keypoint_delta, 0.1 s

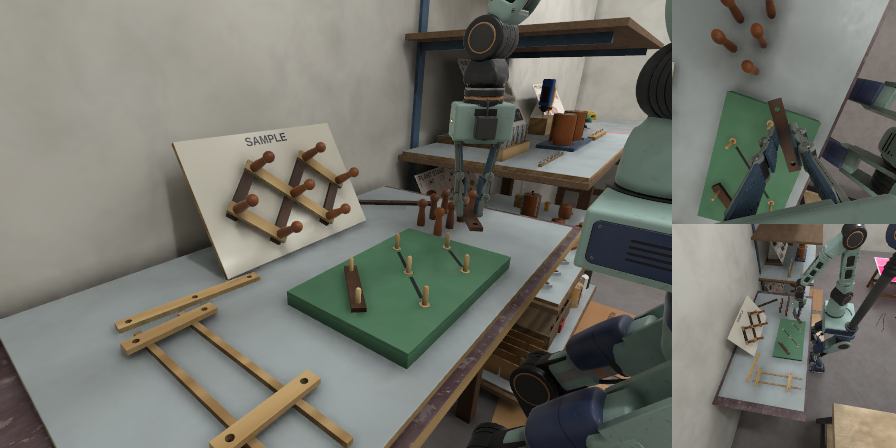R 250 226 691, 1 100 1, 99 0 -12, 21. Base. Camera 1073, 0 36 93, 100 0 0

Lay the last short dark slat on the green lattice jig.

R478503474519500493478500504 B500500500
